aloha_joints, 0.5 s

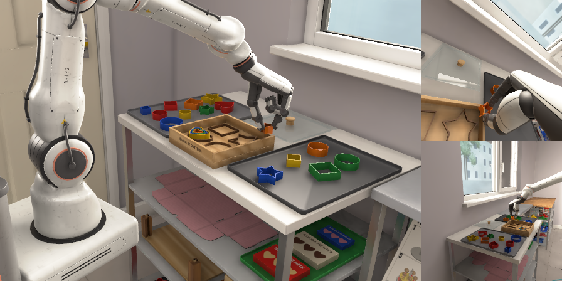R joints 16 2 112 -36 37 31, 608 -195 940, 3 -3 -100, 79 -61 4, 7, tips 21 46 176, 22 86 178, 9 62 94, -14 59 84, -30 58 76. Torso joints 384. Base. Camera -435 -804 1391, 72 57 -39, 63 -78 3
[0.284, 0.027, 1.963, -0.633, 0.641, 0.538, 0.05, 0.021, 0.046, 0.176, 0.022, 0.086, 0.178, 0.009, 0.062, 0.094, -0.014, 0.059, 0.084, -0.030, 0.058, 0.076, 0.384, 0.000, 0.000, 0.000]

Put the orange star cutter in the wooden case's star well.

[0.209, -0.069, 2.086, -0.593, 0.611, 0.515, 0.00, 0.021, 0.052, 0.175, 0.023, 0.081, 0.177, 0.009, 0.062, 0.094, -0.015, 0.059, 0.083, -0.030, 0.058, 0.076, 0.384, 0.000, 0.000, 0.000]
